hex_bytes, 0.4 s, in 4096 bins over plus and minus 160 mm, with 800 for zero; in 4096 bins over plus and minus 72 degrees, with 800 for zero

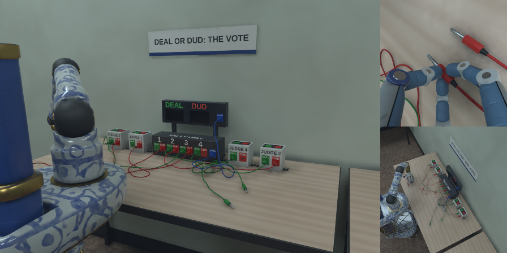R -459 448 1271, 53 78 -34, -65 63 43, 10, tips 0 -11 144, 13 5 145, -13 5 145. Base. Camera 489, 0 21 98, 100 2 0

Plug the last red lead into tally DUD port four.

7E578678F7FF7F77F5FFF8008107FC7F07F17F68217F77EB800800800
